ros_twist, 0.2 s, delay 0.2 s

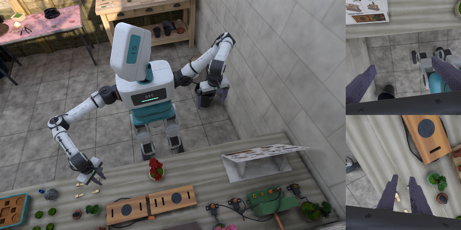R 476 -378 197, 10 4 -99, 78 -62 5, 26. L 309 314 442, 0 0 -100, 0 -100 0, 128. Base. Camera 882 -2 1273, -56 10 -83, 25 97 -6

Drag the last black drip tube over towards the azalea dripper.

right_twist: {linear: {x: 0.082, y: 0.062, z: -0.115}, angular: {x: -0.07, y: 0.11, z: 0.70}}
right_gripper: {position: 0.026}
left_twist: {linear: {x: 0.000, y: 0.000, z: 0.000}, angular: {x: 0.00, y: 0.00, z: 0.00}}
left_gripper: {position: 0.128}
cmd_vel: {linear: {x: 0.000, y: 0.000}, angular: {z: 0.00}}
